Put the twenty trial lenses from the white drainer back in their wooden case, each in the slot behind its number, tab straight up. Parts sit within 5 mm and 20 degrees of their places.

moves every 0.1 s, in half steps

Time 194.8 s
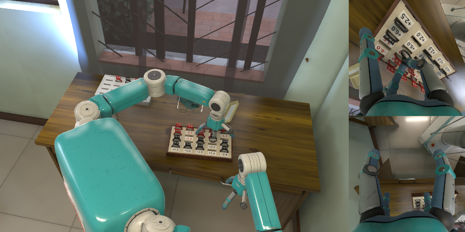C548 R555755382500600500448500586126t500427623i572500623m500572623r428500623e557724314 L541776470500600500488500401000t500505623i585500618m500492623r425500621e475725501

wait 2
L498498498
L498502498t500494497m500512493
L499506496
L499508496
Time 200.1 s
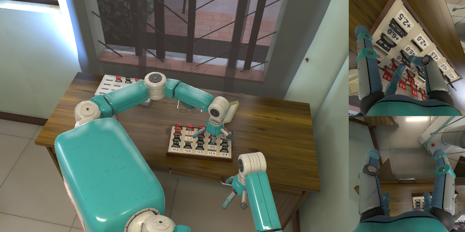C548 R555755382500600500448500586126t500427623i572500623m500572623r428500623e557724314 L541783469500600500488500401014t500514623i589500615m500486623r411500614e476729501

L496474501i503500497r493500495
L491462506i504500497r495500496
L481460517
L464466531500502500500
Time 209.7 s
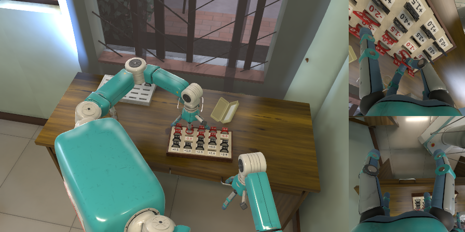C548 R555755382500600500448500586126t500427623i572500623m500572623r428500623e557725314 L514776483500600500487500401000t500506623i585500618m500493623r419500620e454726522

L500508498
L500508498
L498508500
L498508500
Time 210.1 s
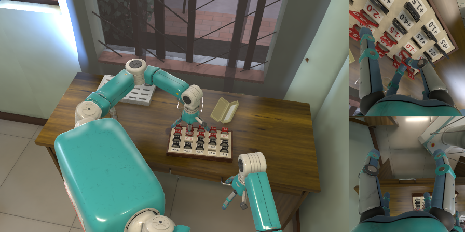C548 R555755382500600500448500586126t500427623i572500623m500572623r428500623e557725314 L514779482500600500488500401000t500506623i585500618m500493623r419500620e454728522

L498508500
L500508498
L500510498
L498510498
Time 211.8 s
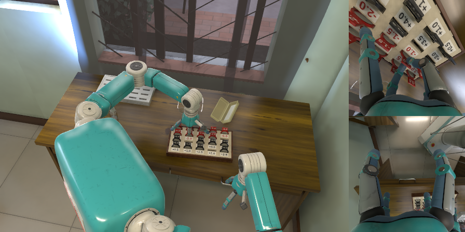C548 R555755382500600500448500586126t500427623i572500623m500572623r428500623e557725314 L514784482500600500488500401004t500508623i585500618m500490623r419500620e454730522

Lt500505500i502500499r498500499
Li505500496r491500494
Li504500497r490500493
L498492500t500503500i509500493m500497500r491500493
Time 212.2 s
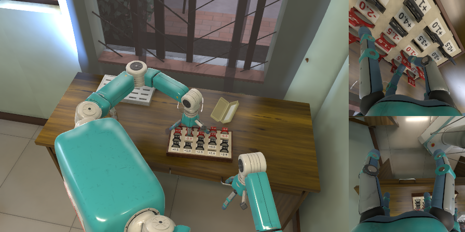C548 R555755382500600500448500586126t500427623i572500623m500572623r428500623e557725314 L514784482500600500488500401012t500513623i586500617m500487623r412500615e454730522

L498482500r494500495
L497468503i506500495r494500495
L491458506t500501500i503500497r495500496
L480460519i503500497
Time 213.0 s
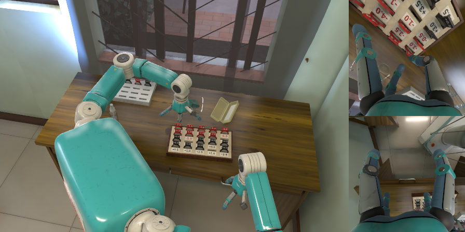C548 R555755382500600500448500586126t500427623i572500623m500572623r428500623e557725314 L502774496500600500487500401017t500515623i591500613m500485623r407500611e440725530

L426490580500502500500
L423490583
L423490583500502502500e399478515
L422490581500504502500e401472506
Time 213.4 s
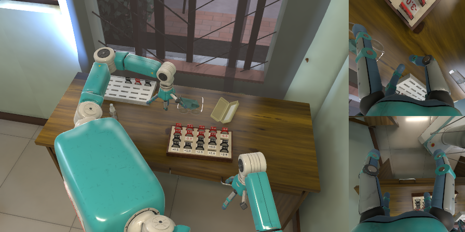C548 R555755382500600500448500586126t500427623i572500623m500572623r428500623e557724314 L486772515500600500485500401017t500515623i591500613m500485623r407500611e419721535

L425488583
L425490583500502500500
L425488583500502500500
L424492581500502500500
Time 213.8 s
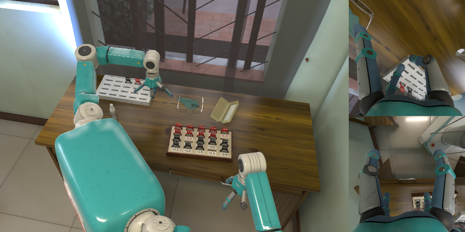C548 R555755382500600500448500586126t500427623i572500623m500572623r428500623e557725314 L471771531500600500484500401017t500515623i591500613m500485623r407500611e399716534

L425494583500502500500
L425496583500502500500
L425496583
L425496583500502500500
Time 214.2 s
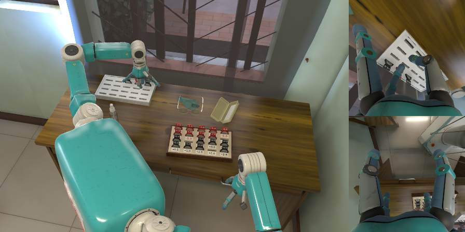C548 R555755382500600500448500586126t500427623i572500623m500572623r428500623e557725314 L453770551500600500482500402017t500515623i591500613m500485623r407500611e385712529

L425498583500504500500
L429498578
L436498572
L444500560
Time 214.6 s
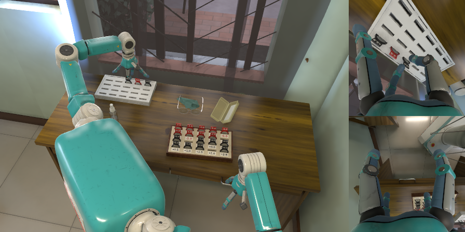C548 R555755382500600500448500586126t500427623i572500623m500572623r428500623e557725314 L438770568501600500481500402017t500515623i591500613m500485623r407500611e379710526

L453504548500502502500
L467506534
L482512520
L492510508
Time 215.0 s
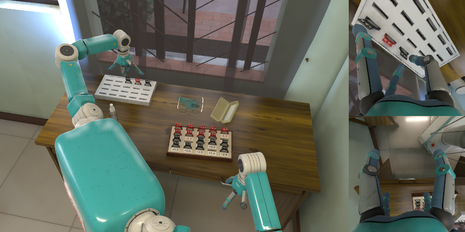C548 R555755382500600500448500586126t500427623i572500623m500572623r428500623e557725314 L432772574500600500480500402017t500515623i591500613m500485623r407500611e379710526

L496504501
hold
L500498500
L500498500
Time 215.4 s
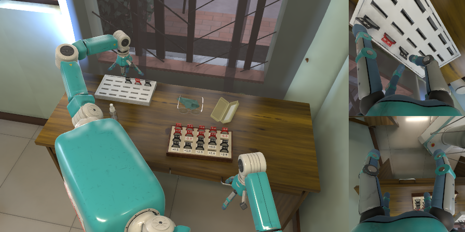C548 R555755382500600500448500586126t500427623i572500623m500572623r428500623e557725314 L432773575500600500480500402017t500515623i591500613m500485623r407500611e379710526

hold
hold
L501502506
L503510512
L503520514
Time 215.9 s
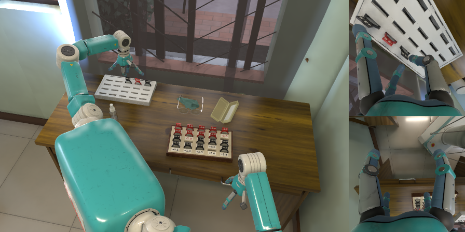C548 R555755382500600500448500586126t500427623i572500623m500572623r428500623e557725314 L432774576500600500480500402017t500515623i591500613m500485623r407500611e380711527

L501526512t500496500i505500495m500504500
L499530506t500495500
L500532502t500495500m500505500e505502503
L500526500t500495500m500505500
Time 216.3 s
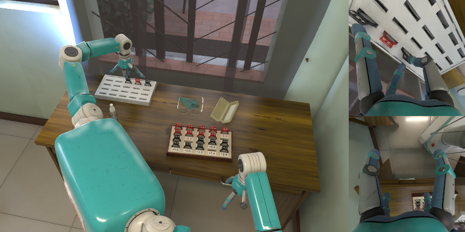C548 R555755382500600500448500586126t500427623i572500623m500572623r428500623e557725314 L433781578499600500480500402009t500511623i592500612m500488623r407500611e382713528

L500516498t500495500m500505500
L498508498t500495500m500505500
Lt500495500m500505500
Lt500498498m500504497
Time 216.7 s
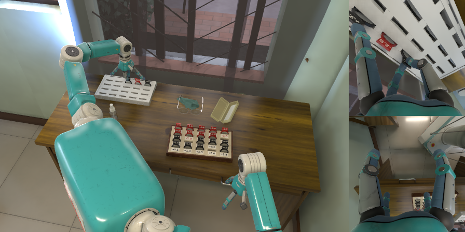C548 R555755382500600500448500586126t500427623i572500623m500572623r428500623e557725314 L433784578500600500480500402001t500506624i592500612m500492624r407500611e382714529

Lt500495496i502500498m500509494r499500499
Lt500493495i498500501m500511493r503500502
Li496500503r505500504
L500492498i496500503r505500504
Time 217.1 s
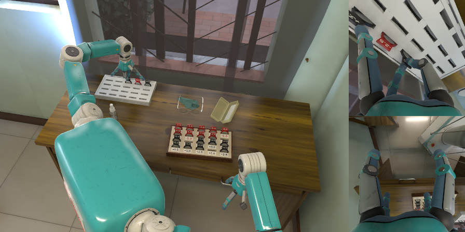C548 R555755382500600500448500586126t500427623i572500623m500572623r428500623e557725314 L433784578500600500480500402000t500506623i589500614m500493623r410500614e382714529

L500486500r503500502
L500470500i499500500r502500501
L500452498
L505438493r503500502
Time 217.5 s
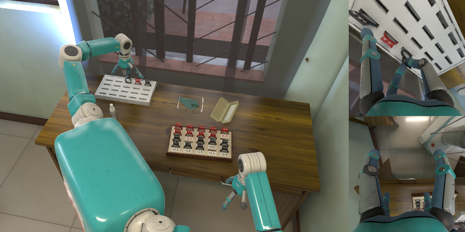C548 R555755382500600500448500586126t500427623i572500623m500572623r428500623e557725314 L433780578500600500480500402000t500506623i584500618m500493623r415500617e382712528

L511428487i502500499r505500503
L524432472500498500500
L539442454
L554454440
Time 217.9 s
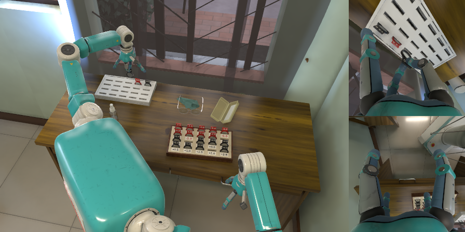C548 R555755382500600500448500586126t500427623i572500623m500572623r428500623e557725314 L437766573500600500481500402000t500506623i583500619m500493623r419500620e381709527

L566466430
L572476420
L575482417500498500500
L575486417
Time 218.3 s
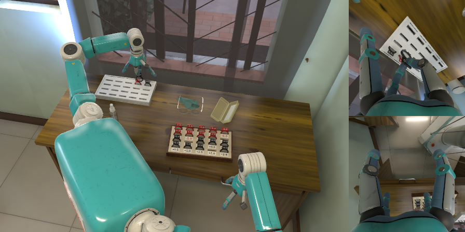C548 R555755382500600500448500586126t500427623i572500623m500572623r428500623e557725314 L452759557500600500481500402000t500506623i585500618m500493623r420500620e386710529

L575490417500498498500
L575492417e557508516
L575494417500498500500e567508515
L574496420e575512514
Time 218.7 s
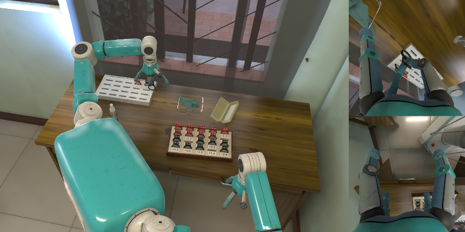C548 R555755382500600500448500586126t500427623i572500623m500572623r428500623e557725314 L471757537500600501483501402000t500506623i585500618m500493623r420500620e399713533

L575498417e580514510
L575498417500498498500
L575498417
L575498417500498500500
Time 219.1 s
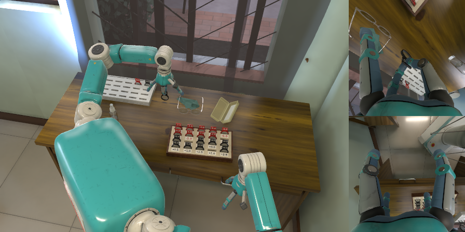C548 R555755382500600500448500586126t500427623i572500623m500572623r428500623e557724314 L487758519500600501484501401000t500506623i585500618m500493623r420500620e417716534

L575498417
L575498417500498498500
L574498418500498498500
L575502417e596500464
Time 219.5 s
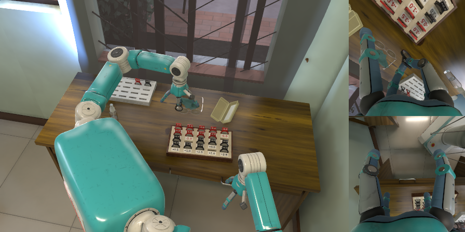C548 R555755382500600500448500586126t500427623i572500623m500572623r428500623e557724314 L504758501500600500485500401000t500506623i585500618m500493623r420500620e439718529

L575504417500498500500e594496454
L575504417
L574508418500498498500
L574514418
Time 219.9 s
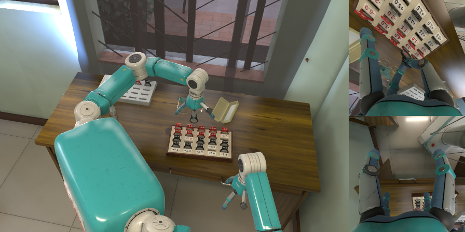C548 R555755382500600500448500586126t500427623i572500623m500572623r428500623e557724314 L521760483500600500487500401000t500506623i585500618m500493623r420500620e458717518

L574518420
L569522425
L559526433500498498500
L546532449
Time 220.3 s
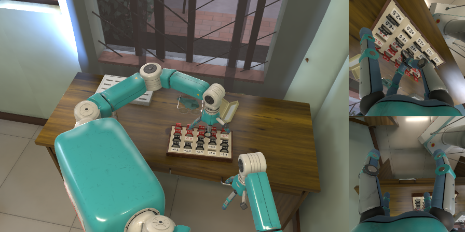C548 R555755382500600500448500586126t500427623i572500623m500572623r428500623e557724314 L534764468500600500487500401000t500506623i585500618m500493623r420500620e473720503

L531540466
L516540482
L505532493
L499522496
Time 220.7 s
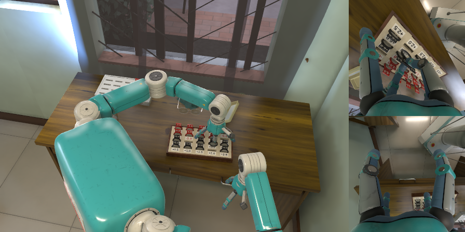C548 R555755382500600500448500586126t500427623i572500623m500572623r428500623e557724314 L541774462500600500488500401000t500506623i585500618m500493623r420500620e477724498

L498510498
hold
hold
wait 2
L498498498
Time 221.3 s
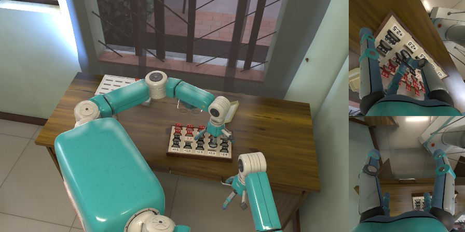C548 R555755382500600500448500586126t500427623i572500623m500572623r428500623e557724314 L540775462501600500488500401000t500506623i585500618m500493623r420500620e477725498

L495502497
L495506495
L495508497
L497508497
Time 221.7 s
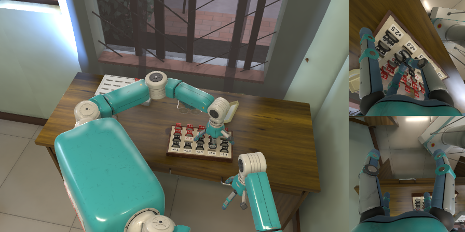C548 R555755382500600500448500586126t500427623i572500623m500572623r428500623e557724314 L540777461501600500488500401000t500506623i585500618m500493623r420500620e477726498

L498508498
L498508498
L498508498
L500508498
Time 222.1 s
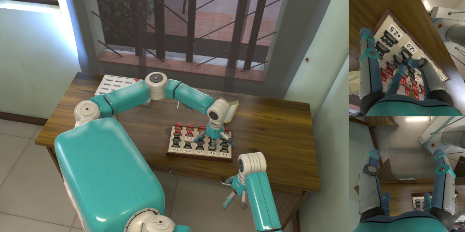C548 R555755382500600500448500586126t500427623i572500623m500572623r428500623e557724314 L540779461501600500488500401000t500506623i585500618m500493623r420500620e477727499

L500510498
L498510500
L498508500
L498508500
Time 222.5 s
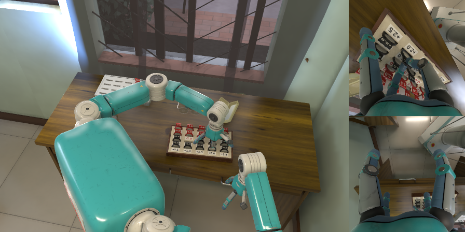C548 R555755382500600500448500586126t500427623i572500623m500572623r428500623e557724314 L540782461501600500488500401000t500506623i585500618m500493623r420500620e477729499

L500508498
L500506498
hold
L498500498
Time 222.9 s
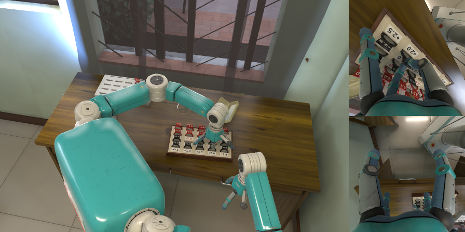C548 R555755382500600500448500586126t500427623i572500623m500572623r428500623e557724314 L540784461501600500488500401000t500506623i585500618m500493623r420500620e477730498

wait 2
Lt500495498m500507497r501500500
Lt500499499m500502499
Lt500501500m500499500r499500500
L500498500t500502500m500498500r499500500
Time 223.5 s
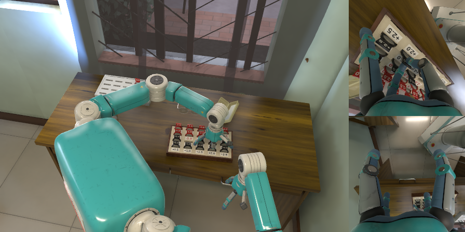C548 R555755382500600500448500586126t500427623i572500623m500572623r428500623e557724314 L540784461501600500488500401001t500507623i585500618m500492623r420500620e477730498

Lt500503500m500497500
Lt500504500m500496500
Lt500504500i501500499r498500499
Lt500503500i505500496r493500495
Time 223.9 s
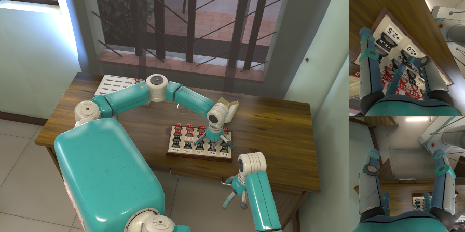C548 R555755382500600500448500586126t500427623i572500623m500572623r428500623e557724314 L540784461501600500488500401008t500510623i585500618m500489623r420500620e477730498

Lt500502500i505500497r490500493
Li511500492m500499500
L498494498t500503500i509500493m500497500r493500495
L498488498i505500496
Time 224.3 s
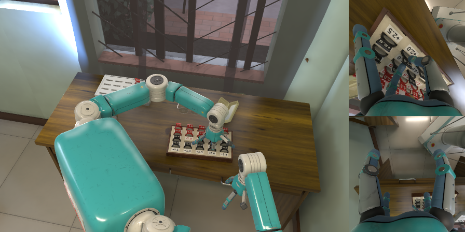C548 R555755382500600500448500586126t500427623i572500623m500572623r428500623e557724314 L540784461501600500488500401013t500513623i592500612m500487623r412500616e477730498

L498478500i504500496
L495464505r494500494
L490454510
L479458523r497500497
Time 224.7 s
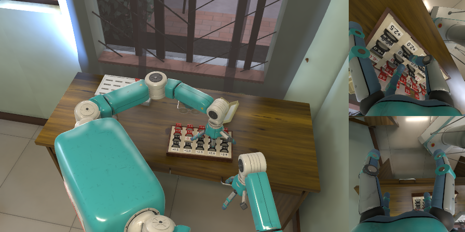C548 R555755382500600500448500586126t500427623i572500623m500572623r428500623e557724314 L539777462501600500488500401017t500515623i595500609m500485623r408500612e476726500

L464468539500502502500r497500497
L450478559
L438486570
L429490578
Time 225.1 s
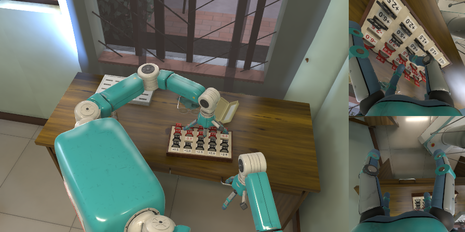C548 R555755382500600500448500586126t500427623i572500623m500572623r428500623e557724314 L529773474500600500487500401017t500515623i596500608m500485623r409500613e467724511

L426492582500502500500
L427494584
L427494584
L427492584500502502500
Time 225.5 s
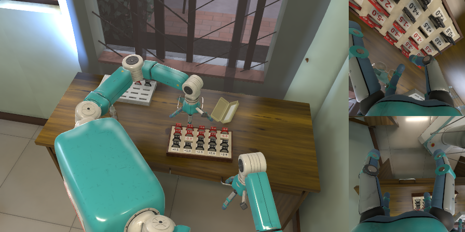C548 R555755382500600500448500586126t500427623i572500623m500572623r428500623e557724314 L513772492501600500486500401017t500515623i596500608m500485623r409500613e449723525

L426492582
L426492582500502500500
L427492584
L427492584500502500500
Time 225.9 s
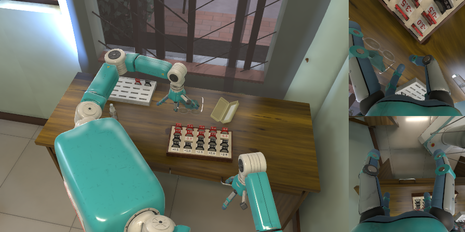C548 R555755382500600500448500586126t500427623i572500623m500572623r428500623e557724314 L498771511501600500484500401017t500515623i596500608m500485623r409500613e428722533

L428494582
L427496584500502500500
L427496584
L428496582500502502500
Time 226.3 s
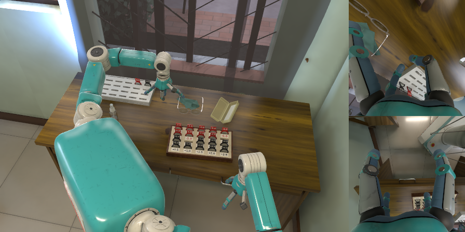C548 R555755382500600500448500586126t500427623i572500623m500572623r428500623e557724314 L482770529501600500483500401017t500515623i596500608m500485623r409500613e409719535

L427496584
L427496584500502500500
L427496584
L427498584
